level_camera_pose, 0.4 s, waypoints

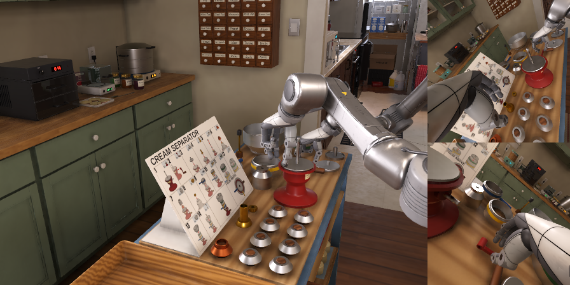R 347 613 1370, 0 100 0, -91 0 42, 22, tips 15 32 134, 26 70 135, 7 70 136, -11 43 71. L 167 411 962, 0 100 0, 42 0 -91, 40, tips 14 -23 134, 25 -79 136, 7 -79 135, -11 -43 71. Base. Camera 679, -1 35 93, 100 2 0
R587653593500600500409500542022t500500500i500500500m500500500r500500500 L542603490500600500542500409040t500500500i500500500m500500500r500500500 B500500500

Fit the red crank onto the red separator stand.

R587662593499600499409500542022m500499500r501500500 Lm501500500
